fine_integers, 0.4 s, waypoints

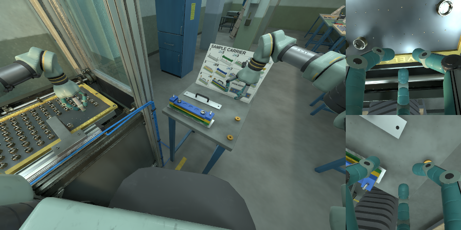R 641 -245 160, 6 12 -99, -48 -87 -14, 48, tips 0 -47 147, 21 12 147, -21 13 146. L 475 550 114, -1 -1 -100, 100 -7 -1, 32, tips 0 24 147, 21 -12 147, -21 -12 146. Base. Head 8 47. Camera 106 13 531, 67 9 -74, 14 -99 0
64069,-24522,16035,-29107,7481,-460,4811,0,-4725,14660,2095,1224,14682,-2119,1259,14623,47544,55040,11361,22960,21371,-220,3175,0,2412,14676,2057,-1192,14667,-2054,-1189,14646,0,0,0,1402,8210

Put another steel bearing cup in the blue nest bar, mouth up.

64042,-24530,16061,-29104,7482,-456,4836,0,-4735,14691,2129,1260,14600,-2106,1258,14627,39843,65876,8604,22009,22406,-22,3184,0,2428,14689,2065,-1191,14667,-2039,-1185,14640,4,0,-1,1379,8207
